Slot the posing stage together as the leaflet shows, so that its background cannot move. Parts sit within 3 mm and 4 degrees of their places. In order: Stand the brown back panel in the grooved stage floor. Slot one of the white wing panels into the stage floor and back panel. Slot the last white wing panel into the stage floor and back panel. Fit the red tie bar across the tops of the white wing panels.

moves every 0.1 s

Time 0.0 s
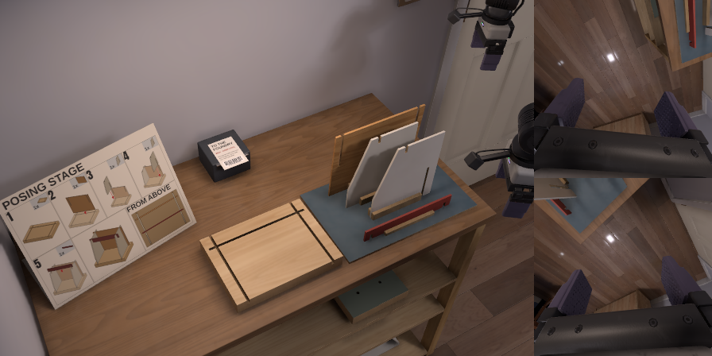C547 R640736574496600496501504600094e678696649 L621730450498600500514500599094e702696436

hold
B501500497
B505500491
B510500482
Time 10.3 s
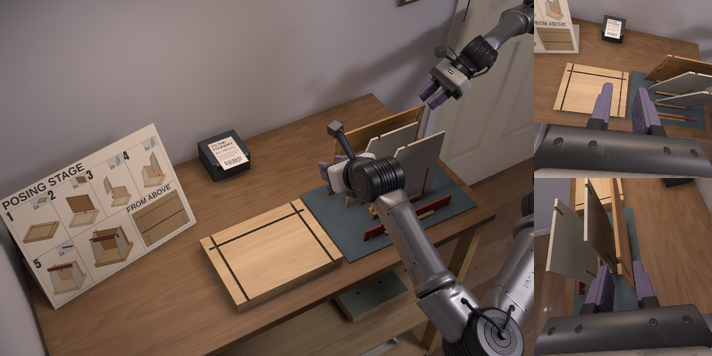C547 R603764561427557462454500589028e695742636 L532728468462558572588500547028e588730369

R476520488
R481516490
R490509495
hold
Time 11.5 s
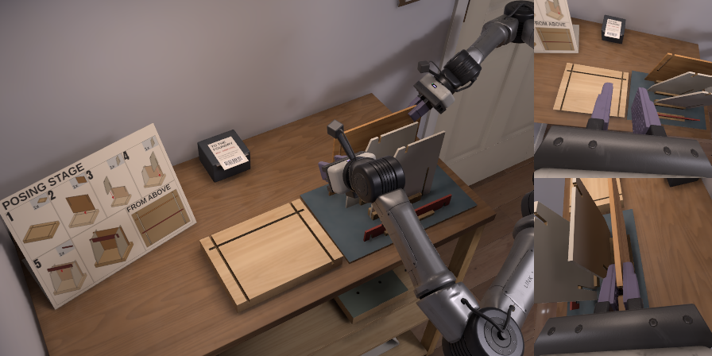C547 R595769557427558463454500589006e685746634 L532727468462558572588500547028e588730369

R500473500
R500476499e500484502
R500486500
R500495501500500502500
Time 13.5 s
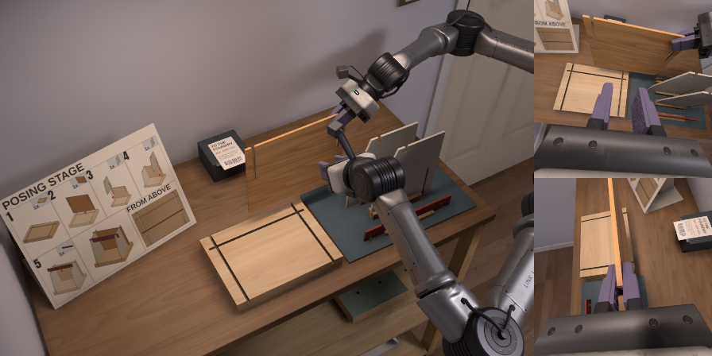C547 R537751525428558462453499588006e630734597 L532728468462558572588500547028e588730369

R461511468
R461511469
R463512471
R468513475
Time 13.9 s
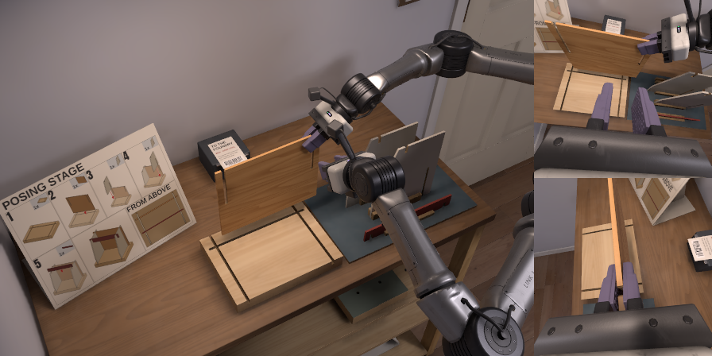C547 R520756511428558461453500588006e619736577 L532727468462558572588500547028e588730369

R479514484
R489513493
R496508499
R499502501499500500500
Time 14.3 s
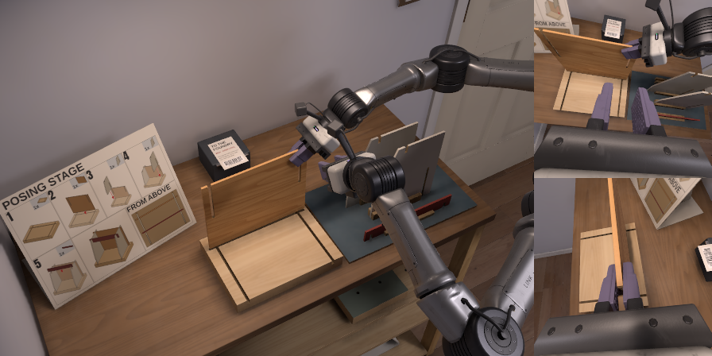C547 R514762506428558462453499588006e616739568 L532728469462558572588500547028e588730369

hold
hold
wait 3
R499499500
R498500500
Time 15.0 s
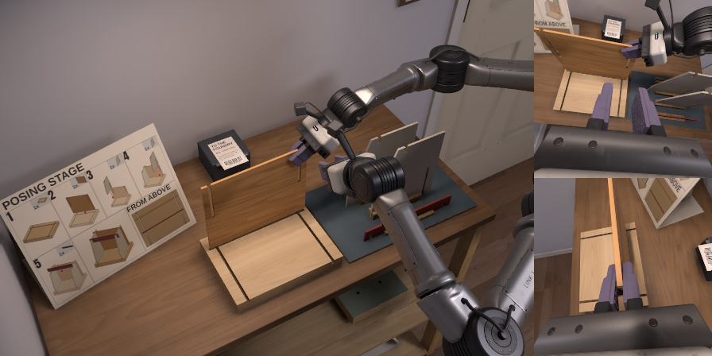C547 R514762507428558461453500588006e616739568 L532727468462557572588500547028e588730369

R498501500
R499502500
R500502500
R500502500
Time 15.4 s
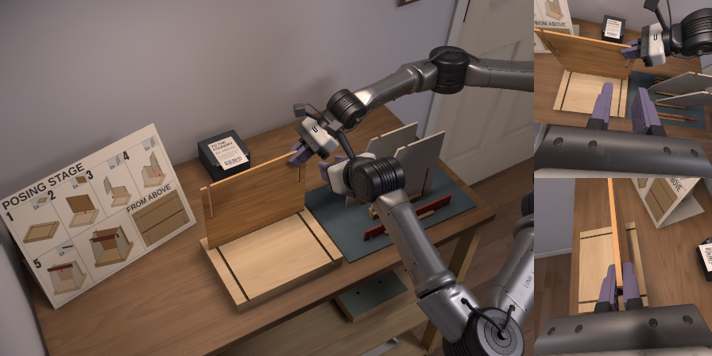C547 R514763507428558461453500588006e616740567 L532727468462558572588500547028e588730369

R500504500
R499505500
R500504500
R500501500
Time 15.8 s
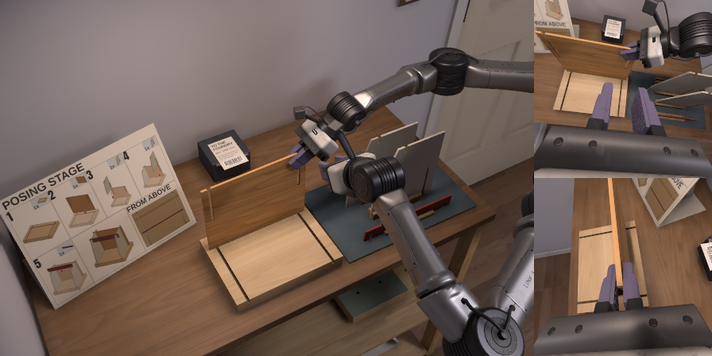C547 R514765507428558461453500588006e616741567 L532727468462558572588500547028e588730369

hold
hold
R501502500500500502500
R502506500
R501507501499500502500
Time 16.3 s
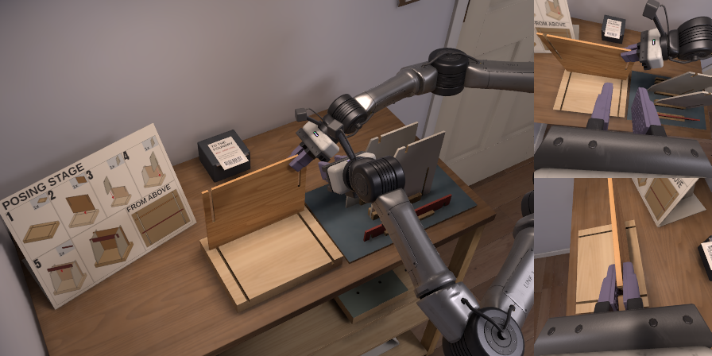C547 R514766507427557461453499588006e617742568 L532727468462558572588500547028e588730369

R500504501499500501522
R500502500500500500500
hold
hold
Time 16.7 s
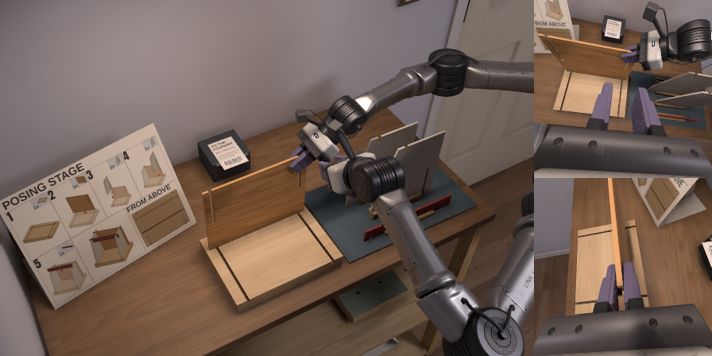C547 R514767507427556461453500588012e617743569 L532727468462557572588500547028e588730369

hold
hold
hold
hold
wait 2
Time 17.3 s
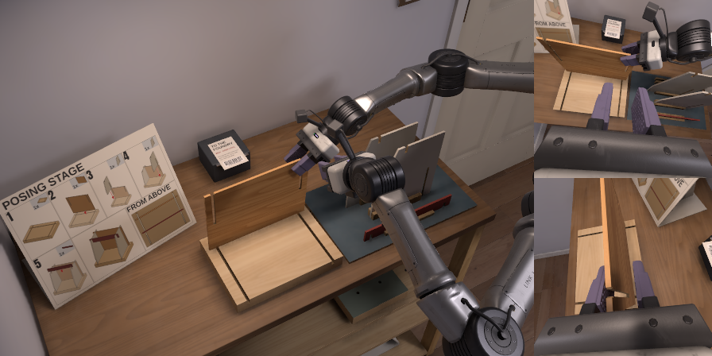C547 R514767507427556461453500588028e617743569 L532727468462557572588500547028e588730369

R511491506 L503504508500505500500
R522482512e509487531 L508508518500511500500
R526479516 L511512525500515500500
R525480517 L513513528500518500500
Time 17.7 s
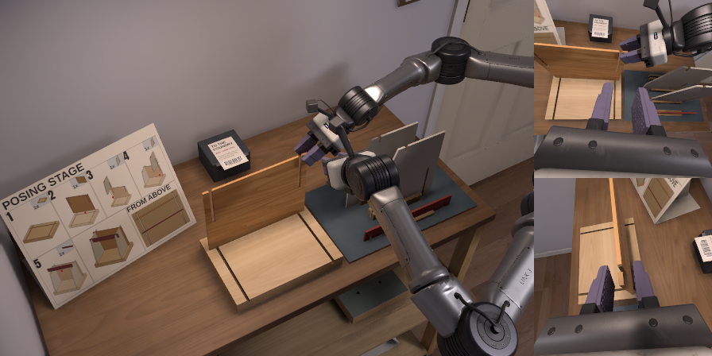C547 R522761511427556462453499588028e620739579 L535731475473558577594500534028e585729371

R521480522500501500500 L515515529500519500500e487489513
R517480531500502500500 L516516532501519500500
R517479539500502499500 L518517534501518500500
R518478544500503499500 L520521534500518500500
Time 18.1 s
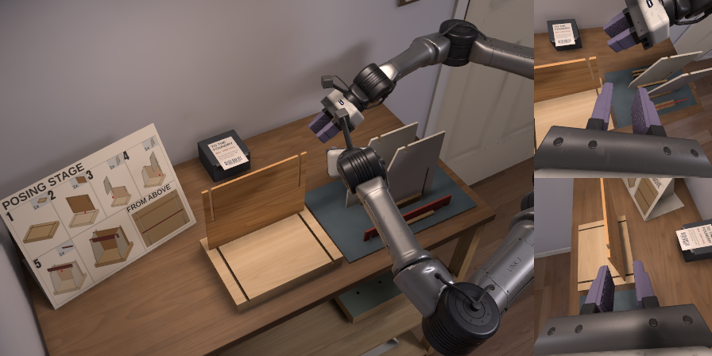C547 R530753524426557463455500589028e627734593 L542738489495557582600500506028e578725378

R519478545500505500500 L521520533500519500500
R519479545500506500500e525486532 L520520532500519500500
R518479546500506500500 L517518529500519500500
R517479548500507499500 L516516526500519500500
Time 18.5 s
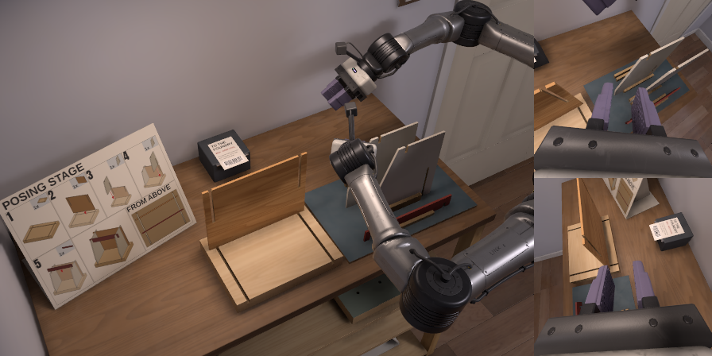C547 R538743544423556470463499593028e638729607 L551746503519557580597500477028e569723389

R514481549500507499500 L514514523500518500500
R510480548500507500500 L512513520500518500500e483500528
R507480548500506500500 L510512517500519500500e484500529
R505481546500505500500 L509510516500519500500
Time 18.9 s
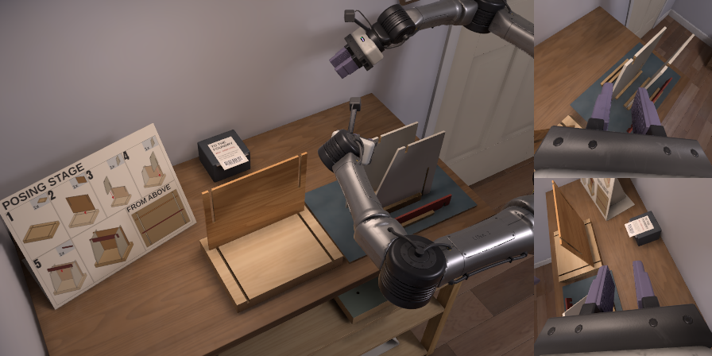C547 R543734565421557478473500596028e649725617 L556752512540557571587500451028e562723401

R503485536500504500500 L508509515500518500500
R501489524 L507509514500518500500
R500494512500501500500 L506509512500519500500
R500498504 L505508512500519500500
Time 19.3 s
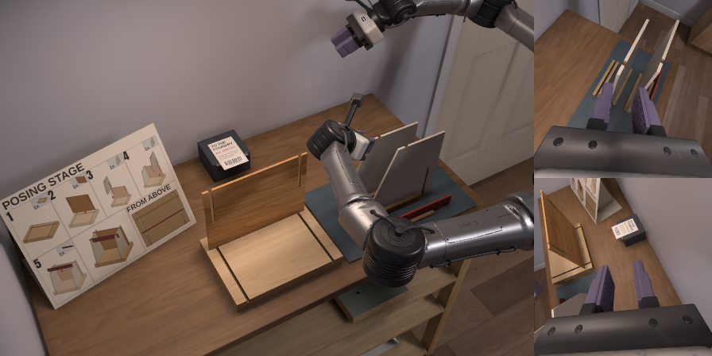C547 R544729577420557481476500597028e653724620 L560756518559557557569500428028e556725414

L505508512500518500500
L505507511500517500500
L504506509500513500500
L503504506499509500500
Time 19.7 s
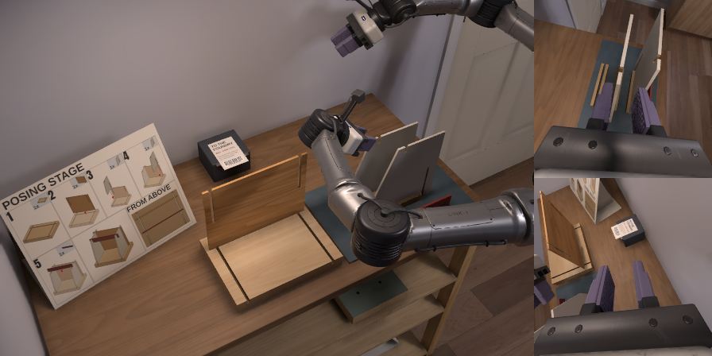C547 R544729577420557481477500597028e653724620 L562759523571557541550500413028e553728426

L501502502499505500500
hold
L500500500
Le500496501
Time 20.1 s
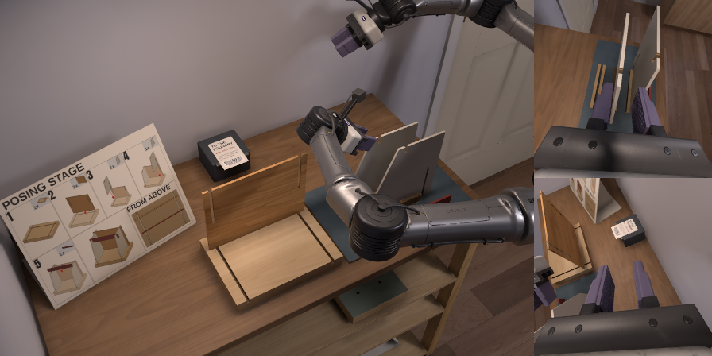C547 R544729577420557481477500597028e653724620 L562760523573557537546500411028e552728428

hold
hold
L508508504
L516515509
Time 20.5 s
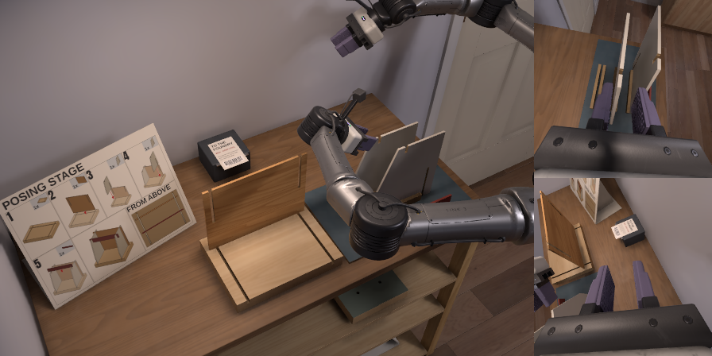C547 R544729577420557481477500597028e653724620 L563761524573557537546500411028e552728429

L522519512
L524519512500500500491
L521516510
L516512508
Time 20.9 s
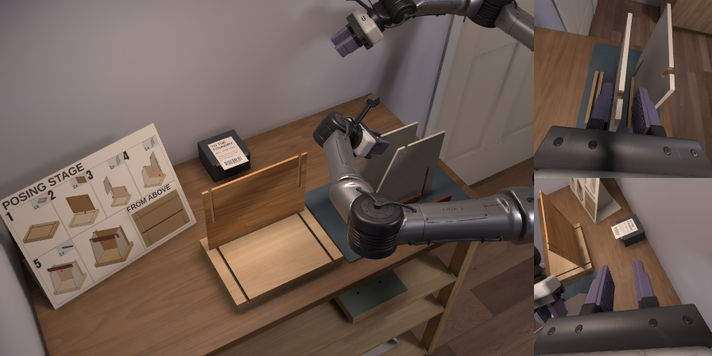C547 R544729577420557481477500597028e653724620 L573769529573557537546499411028e551731432

L508507504
L503502501
L500500500
L500500500500500500481
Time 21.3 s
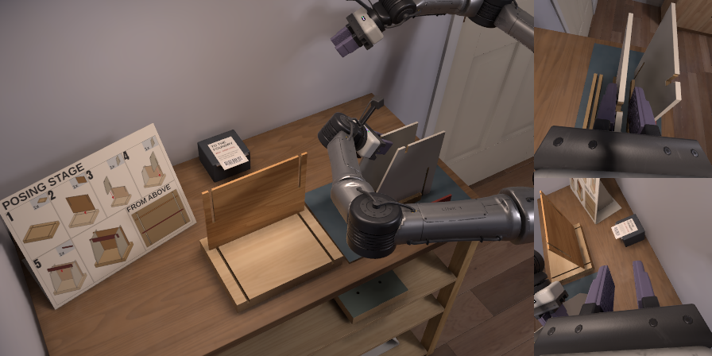C547 R544729577420557481477500597028e653724620 L575771530573557537546499411019e551732433

hold
L500500500
hold
L500498500
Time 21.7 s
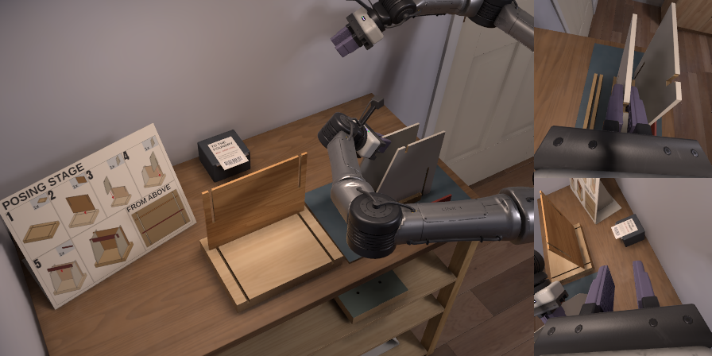C547 R544729577420557481477500597028e653724620 L575771530573557537546500411006e551732433

L500488500e500492501
L500476500e501484498
L499473500
R500501500 L500478499
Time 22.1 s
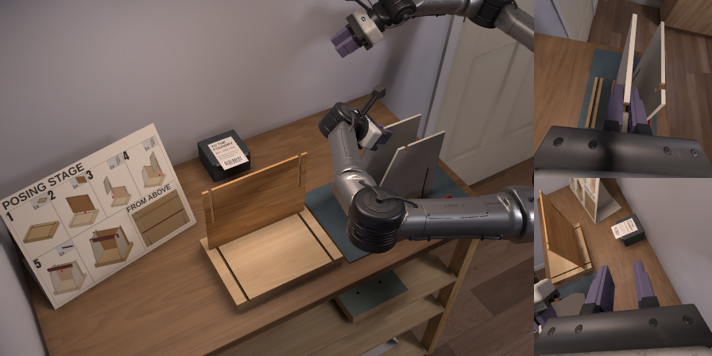C547 R544729577420557481477500597028e653724620 L575762530573558537546499411006e551727433

L500486500
hold
hold
hold
L492487497500495500500
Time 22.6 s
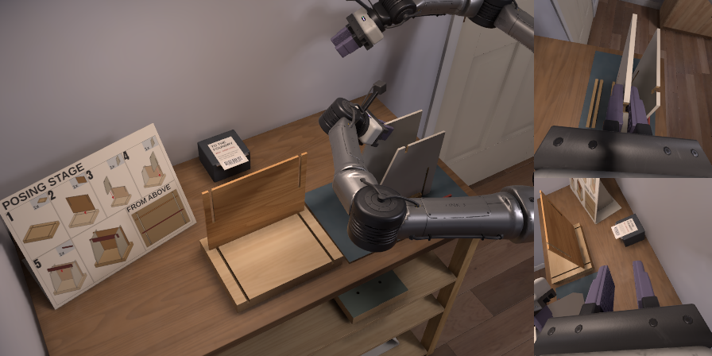C547 R544729577420557481477500597028e653724620 L575760530573557537546499411006e552726432

L484473494500490500500
L477466491500486500500
L474464490500483500500
L472463489501482500500e509481474
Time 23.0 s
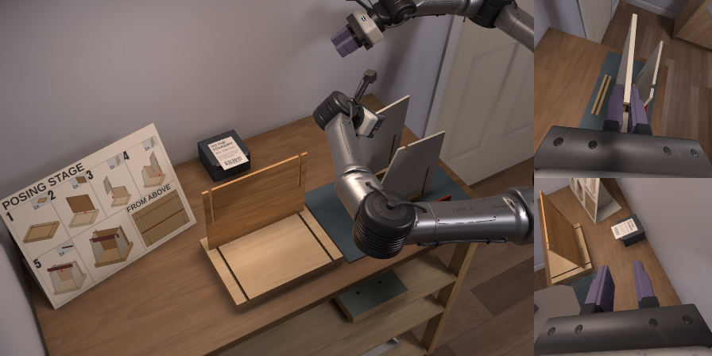C547 R544729577420557481477500597028e653724620 L566746527564558551563499422006e554720423

L472463488501482500500
L472462487500481500500
L473461486500481500500
L472460485500482500500
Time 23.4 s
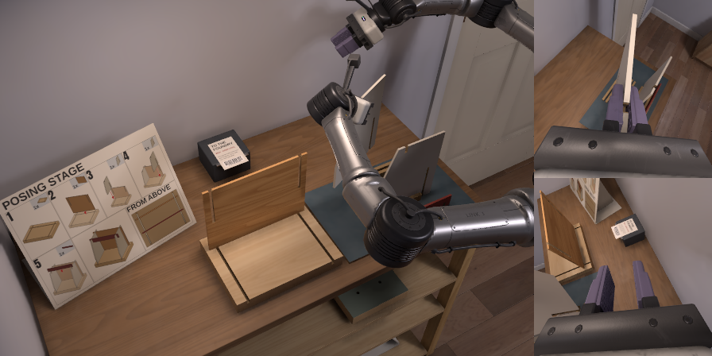C547 R544729577420557481477500597028e653724620 L554730521547557567582500443006e558713413

L472460484500482499500
L470461482500482499500
L469462480500482500500e512483485
L467464477500482500500
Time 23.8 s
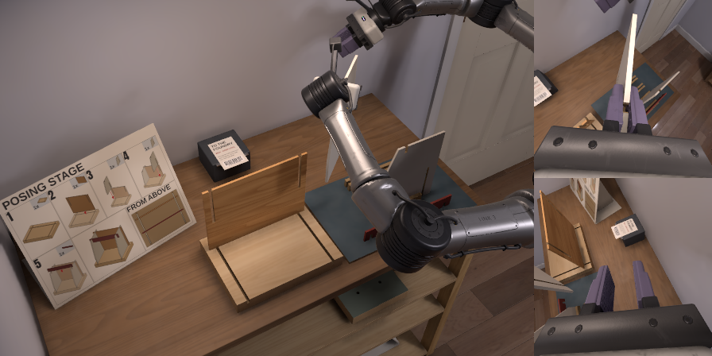C547 R544729577420557481477500597028e653724620 L541712513528557577594499467006e563707407

L465467474500482500500
L462473472500482500500
L460478470501483500500
L458484468501483500500
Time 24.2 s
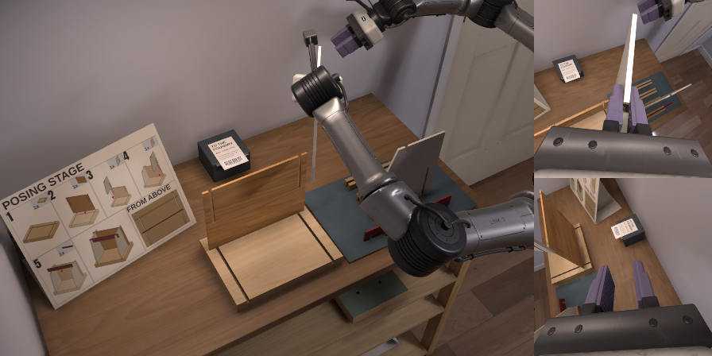C547 R544729577420557481477500597028e653724620 L524700501506557582600498494006e566703402

L457490468500484500500e505497493
L456496467500485500500e504498495
L456500467500486500500e501500498
L455504468500486500500
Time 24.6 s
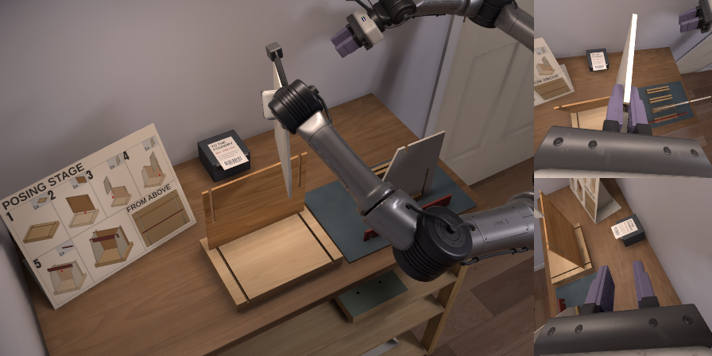C547 R544729577420557481477500597028e653724620 L505698486488557581599498517006e568703400

L455506469500486501500
L455509469500486501500
L456512470500487500500
L458514472500488500500
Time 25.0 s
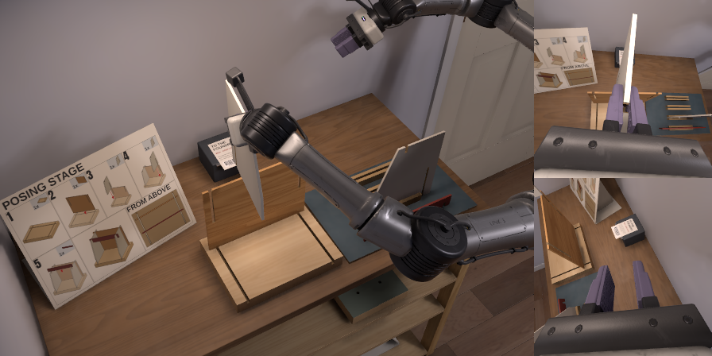C547 R544729577420557481477500597028e653724620 L485701472471557577593498536006e566705402

L462515476500489500500
L475515484500493500500
L488514493500497501500
L496509498
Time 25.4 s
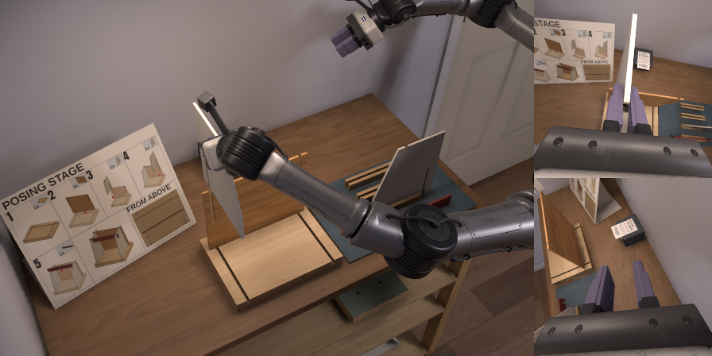C547 R544729577420557481477500597028e653724620 L474708465463557573588498547006e564707404

L499503500500499500500
hold
hold
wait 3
L500503500
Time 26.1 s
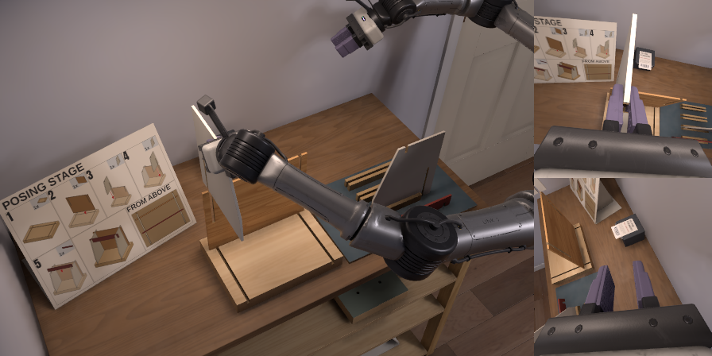C547 R544729577420557481477500597028e653724620 L474708465462557573588498547006e564708404

L501506500e501499497
L501505500
L500503500
L499503500
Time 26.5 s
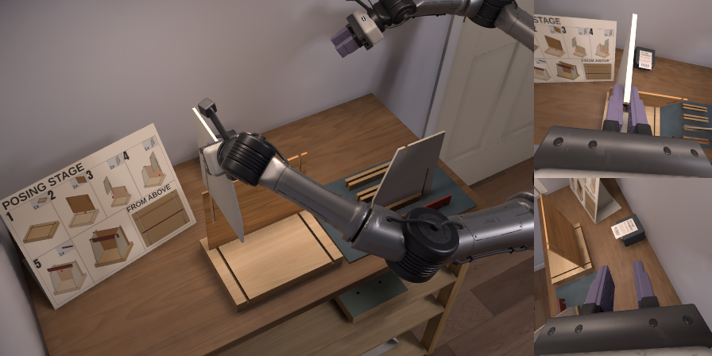C547 R544729577420557481477500597028e653724620 L474710465462557573588498547006e564708403

L500503499
L500503499
L500503500
L500502500
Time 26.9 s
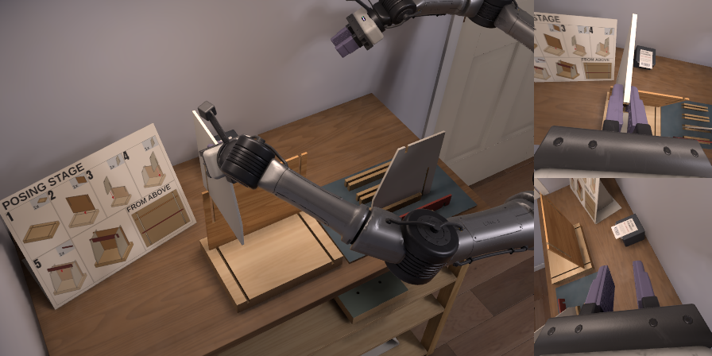C547 R544729577420557481477500597028e653724620 L474712465462557573588498547006e564708402

hold
hold
hold
L501507501
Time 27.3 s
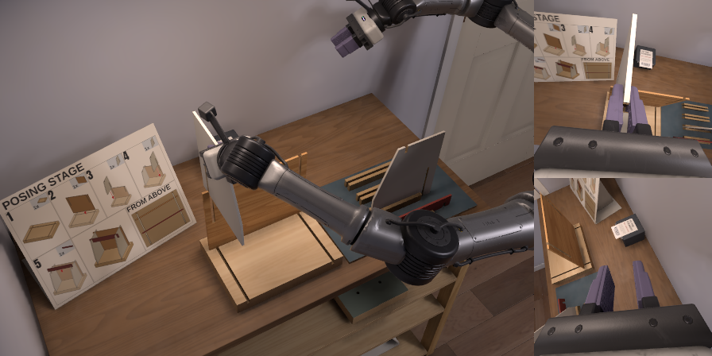C547 R544729577420557481477500597028e653724620 L474712465462557573588498547006e564709402

L502516501
L502522501
L500524501
L500525500
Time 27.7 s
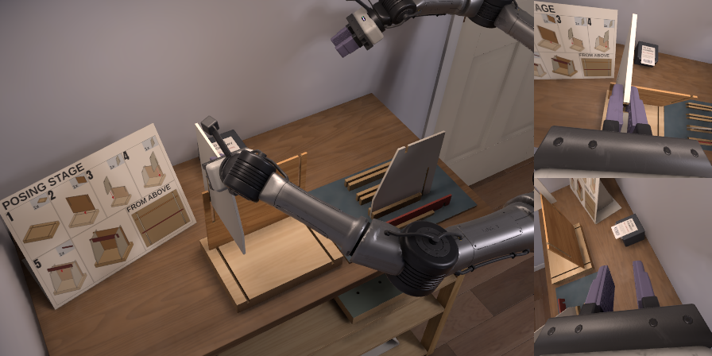C547 R544729577420557481477500597028e653724620 L474722465462557573588498548006e565713399

L501524499
L501524498
L500523499
L500521500
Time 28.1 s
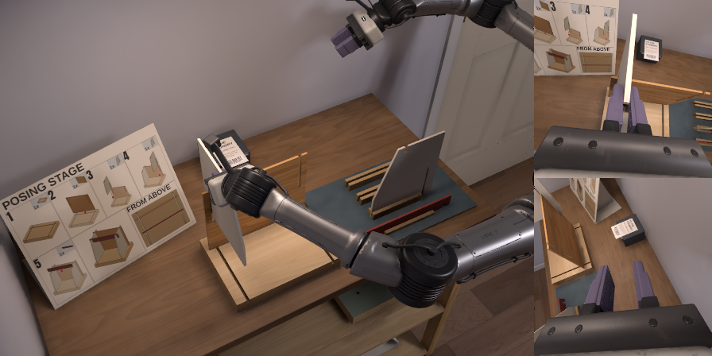C547 R544729577420557481477500597028e653724620 L475733465462557573588498547006e565717397

L500518500
L499512500
L500507500
hold
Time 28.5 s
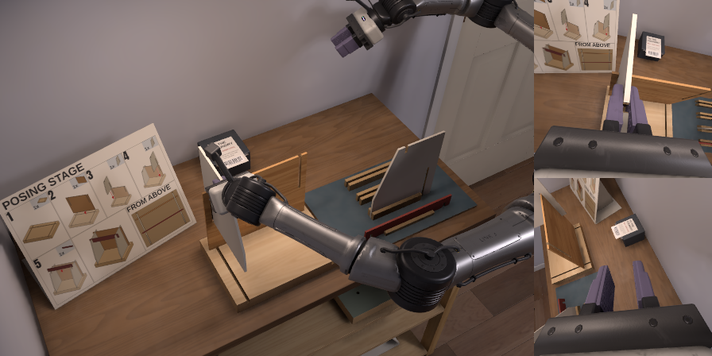C547 R544729577420557481477500597028e653724620 L475738465462557573588498547006e565720396

hold
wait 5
L500500501
L500501501
L500502501
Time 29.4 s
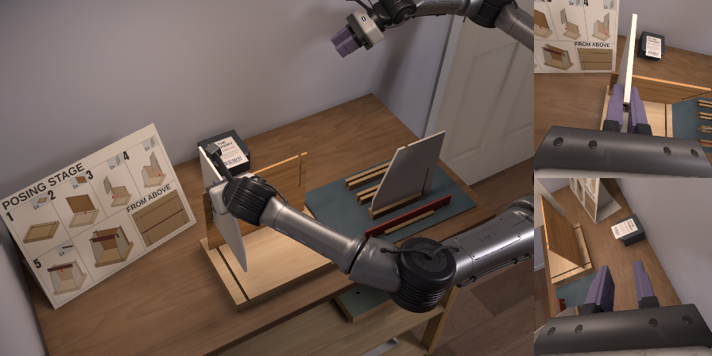C547 R544729577420557481477500597028e653724620 L475738465462557573588498547006e565720396

L500502500
L500502500
L499503500
L499503500
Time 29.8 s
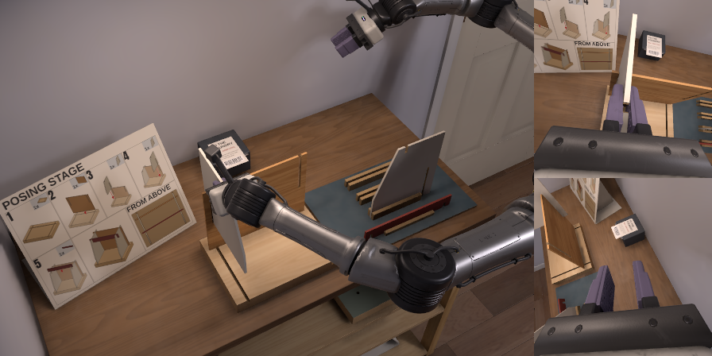C547 R544729577420557481477500597028e653724620 L474740465462557573588498547006e565720396

L500503500
hold
hold
hold
L500511499500500501500
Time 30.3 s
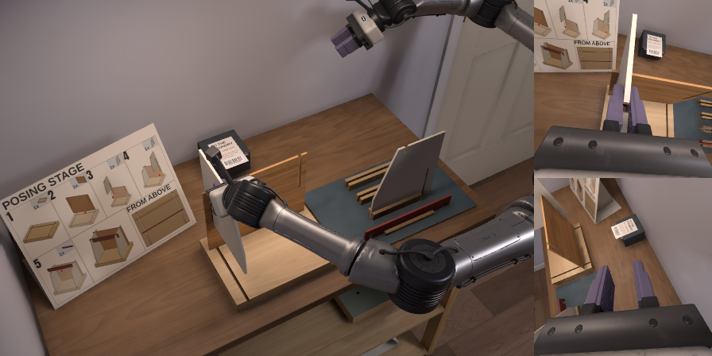C547 R544729577420557481477500597028e653724620 L474740465462557573588498547006e565721396

L501522499e500505497
L501527499500500501500
L501527499
L501527499500501501500
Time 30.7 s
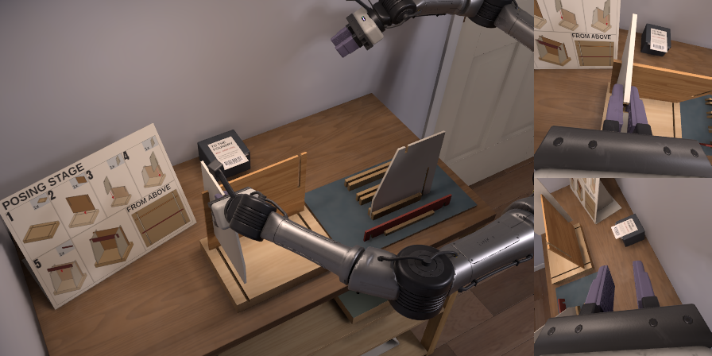C547 R544729577420557481477500597028e653724620 L475751465461557573588499547006e566724394

L501526499
L500522500
L500518500
L500510500
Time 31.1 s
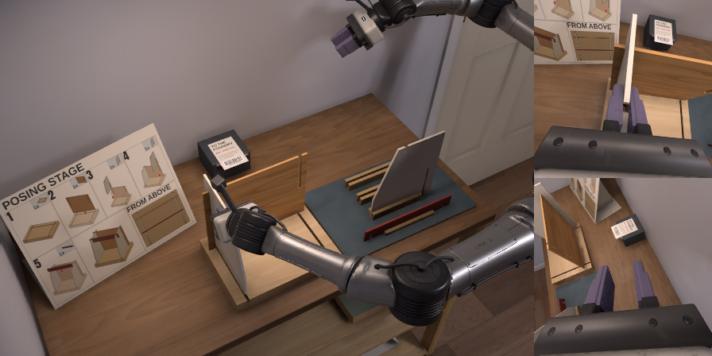C547 R544729577420557481477500597028e653724620 L475761465462556573588500547006e565728394

L500504500
hold
hold
hold
hold
L500500500
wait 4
L500500501
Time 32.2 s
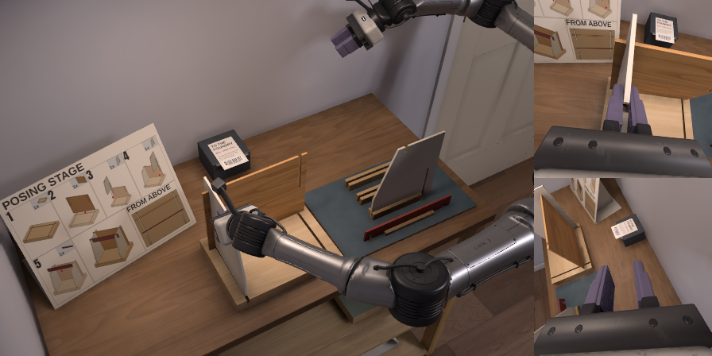C547 R544729577420557481477500597028e653724620 L475762465462556573588500547006e565728394

L500501501
L500502501
L500503500
L500503500
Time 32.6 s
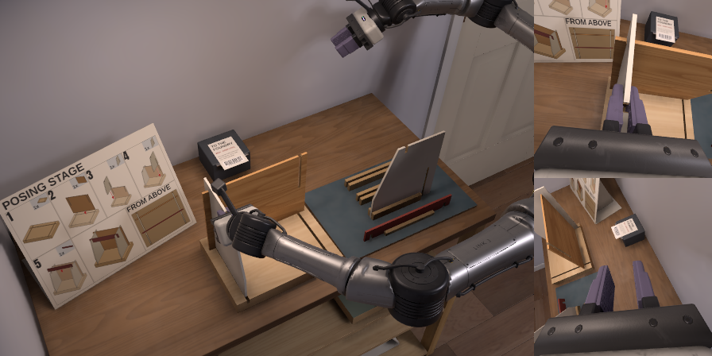C547 R544729577420557481477500597028e653724620 L475764465461557573588500547006e565729394

L500503500
L500503500
L500502500
hold
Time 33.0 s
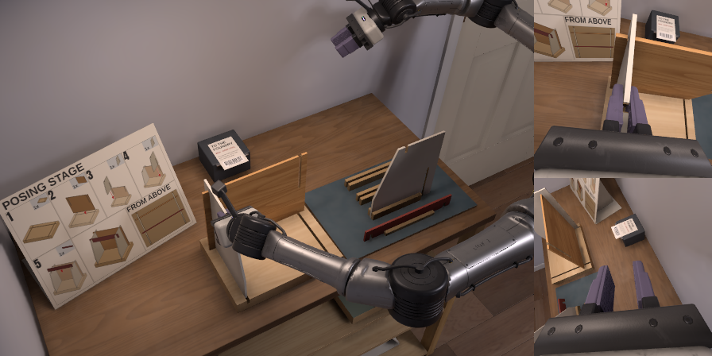C547 R544729577420557481477500597028e653724620 L475765465461556573588500547006e565729394

hold
L500503501
L500505501499500500500
L500506501
L500505500500500500522
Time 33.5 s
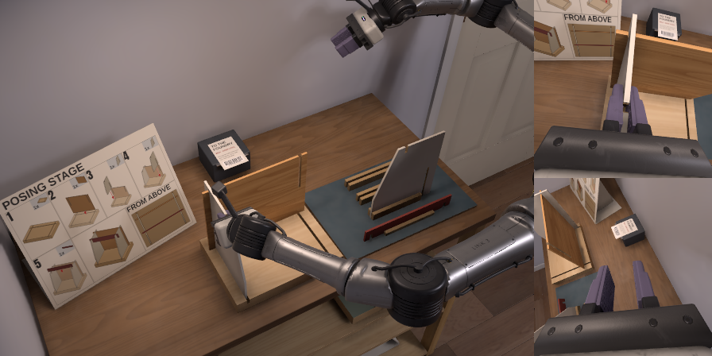C547 R544729577420557481477500597028e653724620 L475767465461557572588500547006e565730395

L500503499500500500500
hold
hold
L500501500
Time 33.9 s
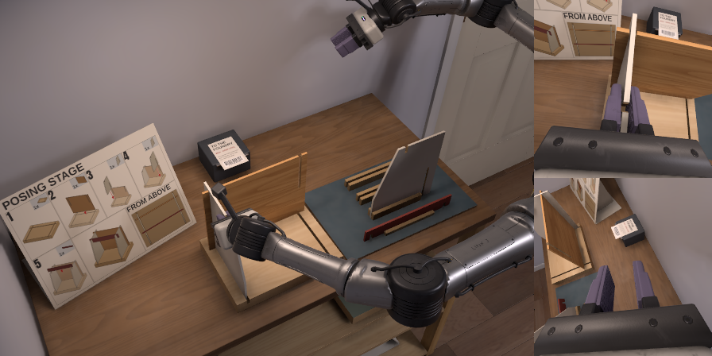C547 R544729577420557481477500597028e653724620 L475767465461557572588500547014e565730395

hold
hold
hold
hold
hold
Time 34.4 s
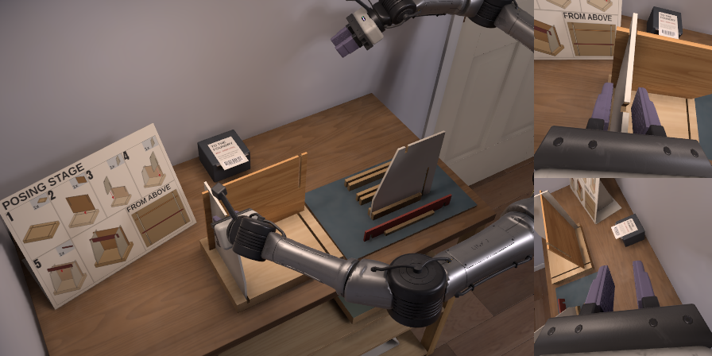C547 R544729577420557481477500597028e653724620 L475767465461557572588500547028e565730395

L506491489
L512483478
L514480473
R500500500 L516481478500502500500
